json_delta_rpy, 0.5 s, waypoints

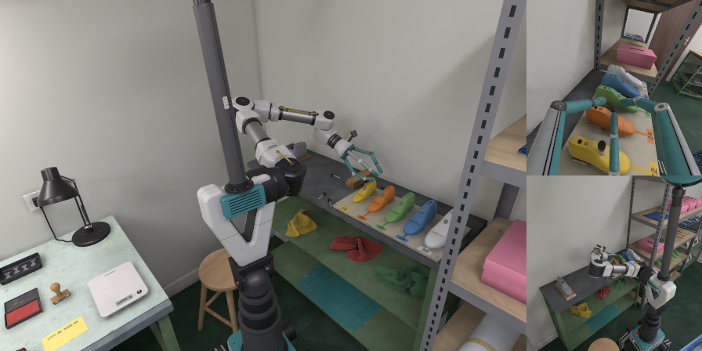R 48 -605 126, -86 -25 -45, -12 95 -29, 27, tips 0 -25 199, 15 9 199, -15 9 199. Base. Camera -764 304 813, 78 -39 -49, -49 -87 -9

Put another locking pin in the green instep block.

{"arm": {"position": {"x": 75.2, "y": -5.4, "z": 22.3}, "rotation": {"roll": -27.9, "pitch": -22.7, "yaw": -17.0}, "thumb": {"thumb_x": 0.0, "thumb_y": -0.6, "thumb_z": 0.1}, "index": {"index_x": 0.2, "index_y": 0.1, "index_z": -0.4}, "middle": {"middle_x": -0.2, "middle_y": 0.0, "middle_z": 0.1}}, "base": {"forward": 0.0, "left": -0.1, "turn_left": 0.0}}
